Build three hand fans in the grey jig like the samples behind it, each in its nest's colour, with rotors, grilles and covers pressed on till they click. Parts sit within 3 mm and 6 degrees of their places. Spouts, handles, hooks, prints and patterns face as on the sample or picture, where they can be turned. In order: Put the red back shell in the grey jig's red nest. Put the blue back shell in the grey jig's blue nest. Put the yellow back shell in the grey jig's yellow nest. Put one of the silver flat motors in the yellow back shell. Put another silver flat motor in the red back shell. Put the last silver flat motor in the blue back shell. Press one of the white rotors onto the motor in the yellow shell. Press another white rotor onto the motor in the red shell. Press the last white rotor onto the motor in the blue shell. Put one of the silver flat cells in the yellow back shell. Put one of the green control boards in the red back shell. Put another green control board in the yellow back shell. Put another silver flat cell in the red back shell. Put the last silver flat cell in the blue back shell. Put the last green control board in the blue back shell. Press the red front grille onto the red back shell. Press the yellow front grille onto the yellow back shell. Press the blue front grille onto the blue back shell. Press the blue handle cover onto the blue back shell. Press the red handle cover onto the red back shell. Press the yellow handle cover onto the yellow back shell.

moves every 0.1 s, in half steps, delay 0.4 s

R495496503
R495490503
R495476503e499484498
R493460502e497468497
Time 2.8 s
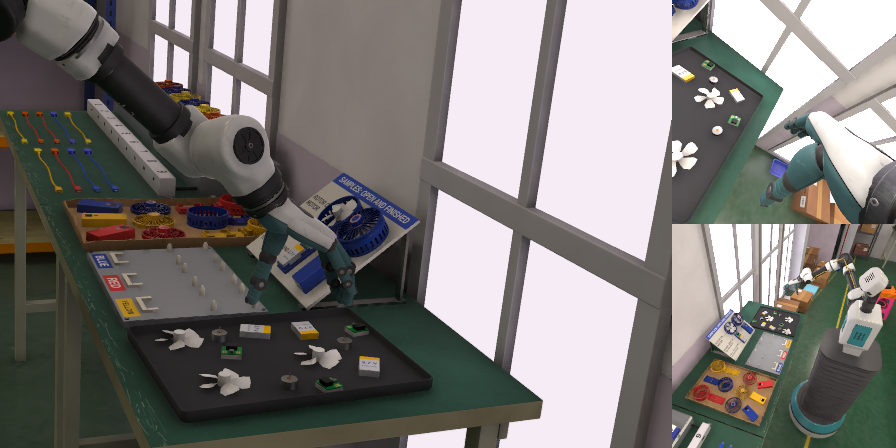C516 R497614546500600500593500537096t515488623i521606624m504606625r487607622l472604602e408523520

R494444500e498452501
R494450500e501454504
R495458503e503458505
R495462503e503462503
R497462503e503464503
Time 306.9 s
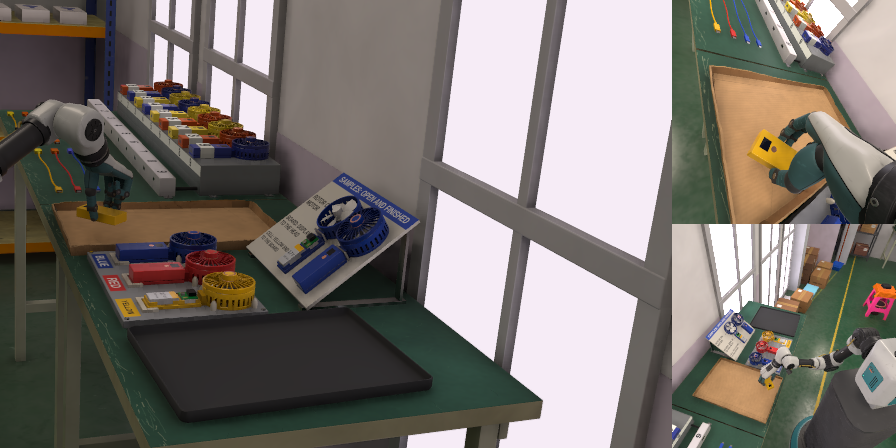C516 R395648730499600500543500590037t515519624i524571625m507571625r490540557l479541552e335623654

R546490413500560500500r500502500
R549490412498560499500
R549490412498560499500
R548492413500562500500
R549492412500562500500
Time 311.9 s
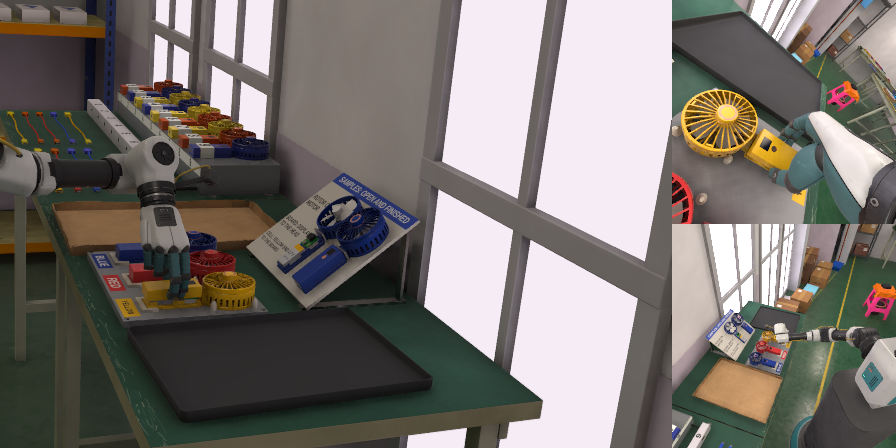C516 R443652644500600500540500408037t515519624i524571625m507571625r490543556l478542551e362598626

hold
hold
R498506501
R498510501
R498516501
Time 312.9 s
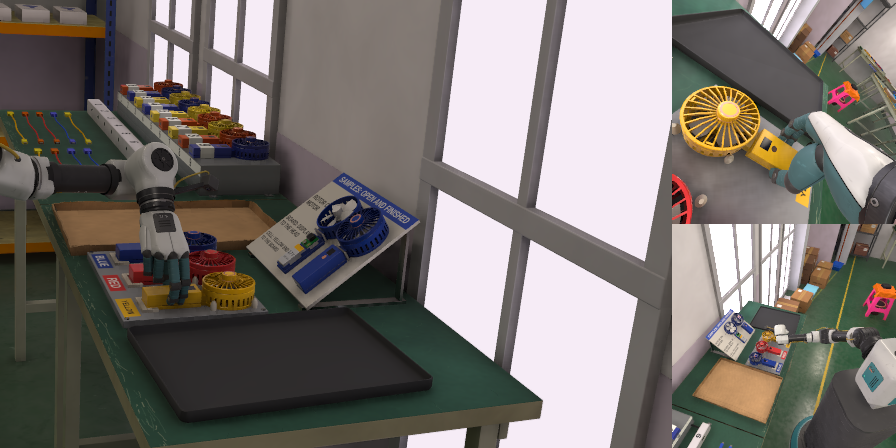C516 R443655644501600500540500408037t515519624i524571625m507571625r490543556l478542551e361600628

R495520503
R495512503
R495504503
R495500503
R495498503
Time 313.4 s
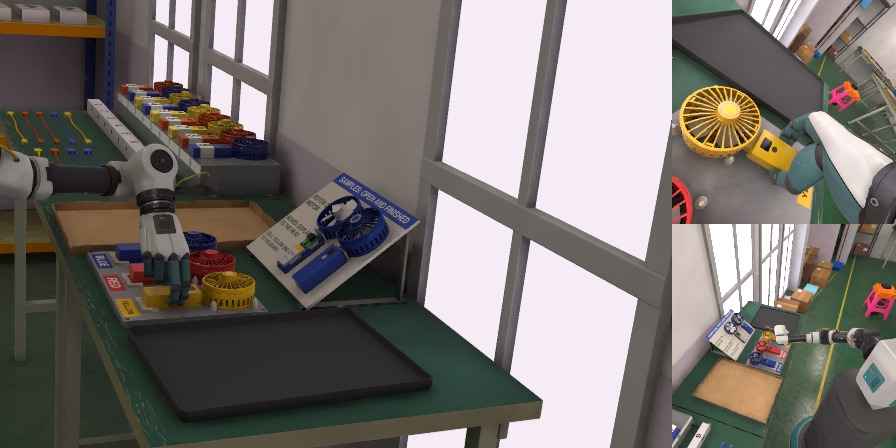C516 R443655644502600500540499408037t515518624i524570625m507570624r490543556l478542551e361601629

hold
hold
R498498501t502525495i499490498m499488497
R498494501t500508499i500496499m500496499
Rt500499500i500501500m500501500
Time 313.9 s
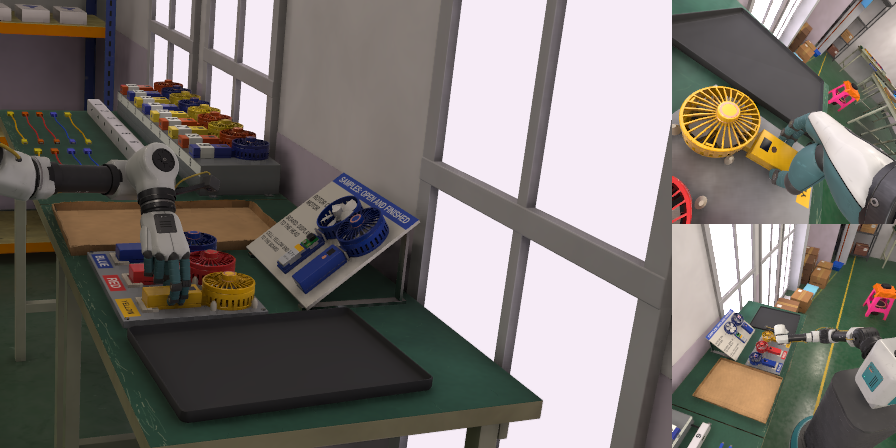C516 R443655644500600500540500408037t515518624i524570625m507570625r490543556l478542551e361600627

Rt500497500i500503500m500503500
R499496502t500496500i500505500m500505500
Rt500494500i500509500m500510500r500499502l500498504
Rt500496500m499508500r500498506l500499503
Rt500499500m499505500r500499505l501498506
Rr500499503
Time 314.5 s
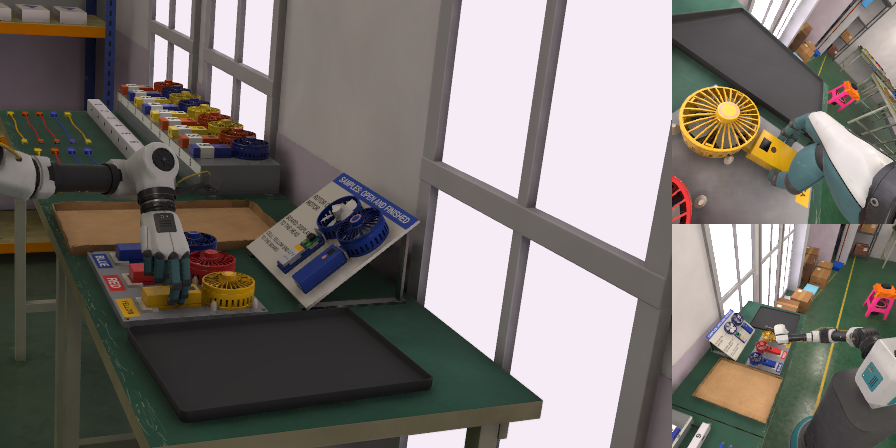C516 R443655644500600500540500408041t515516624i524572625m507572625r490543556l478542551e361600627

R498484499t500491500i500511500m500511500r500500502l500500503
R498464499t500487500i500514500m500513500r500500502l500500502
R498436501r500500502l500500502
R498412501t500494500m500505500r500500502
R493404517r500500502
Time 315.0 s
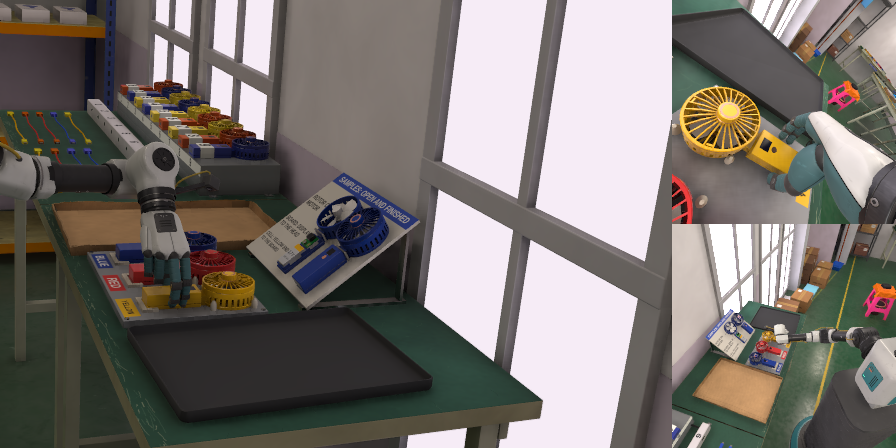C516 R443655644500600500540500408054t515512624i524581625m506581625r490541562l479540556e361600627

R484412543
R478436558r500499501
R479462556r500499501l501499501
R485482540
R493494519
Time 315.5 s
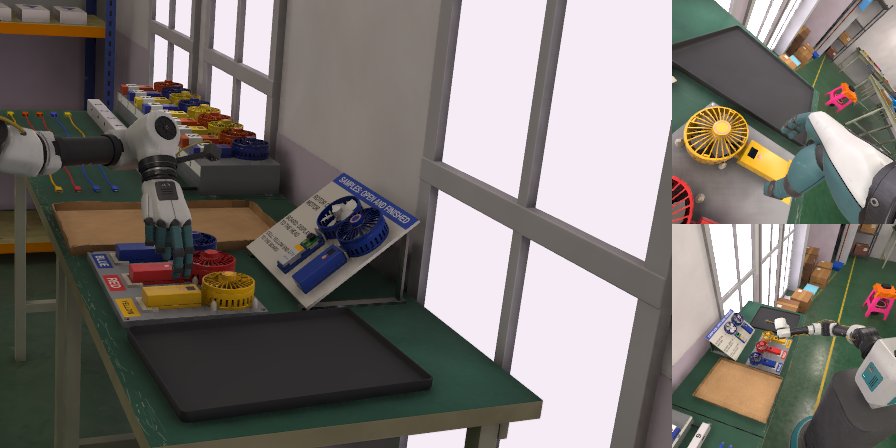C516 R443639645501600500540500408080t515499624i524594625m506594625r490541565l478540559e366589620

hold
R498496499
hold
hold
hold
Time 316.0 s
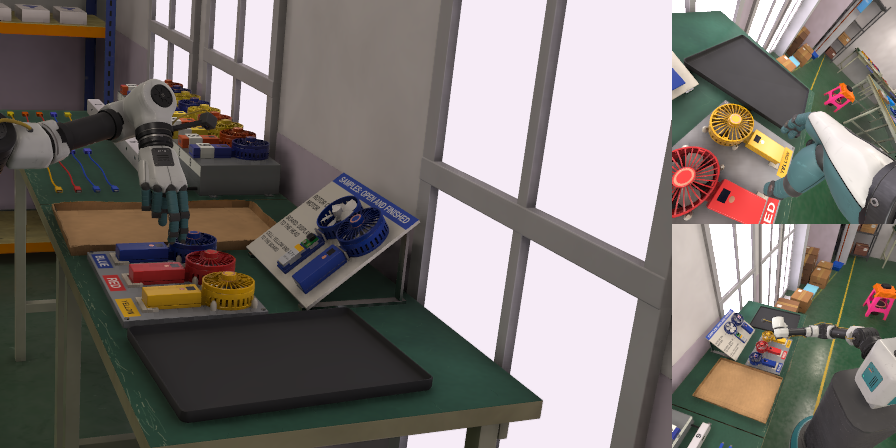C516 R439630656500600500540500408081t515499624i524594625m506594625r490540566l479539560e367594627

hold
hold
hold
hold
hold
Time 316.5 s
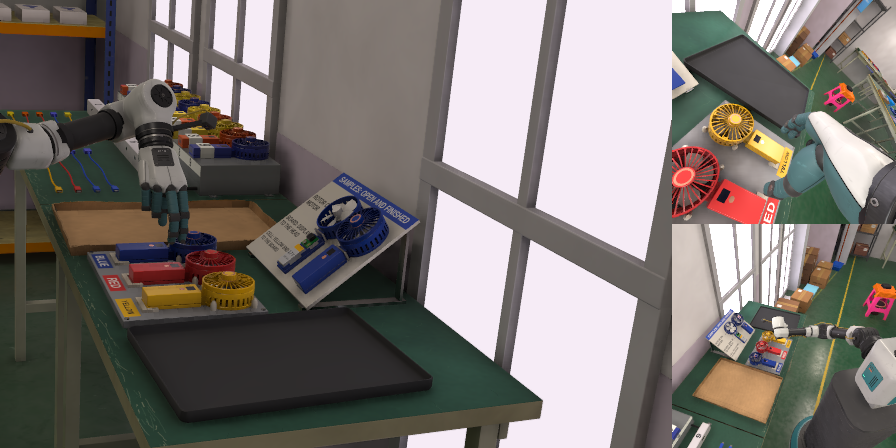C516 R439630656500600500540500408081t515499624i524594625m506594625r490540566l479539560e367594627

hold
hold
hold
hold
hold
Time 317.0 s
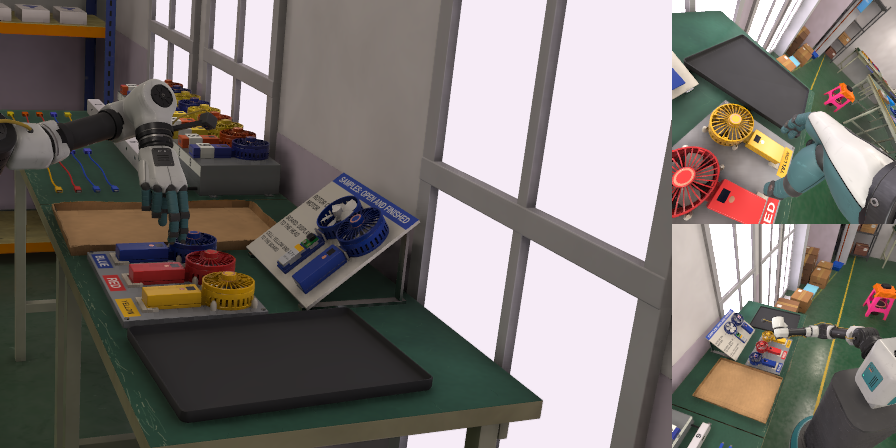C516 R439630656500600500540500408081t515499624i524594625m506594625r490540566l479539560e367594627

done
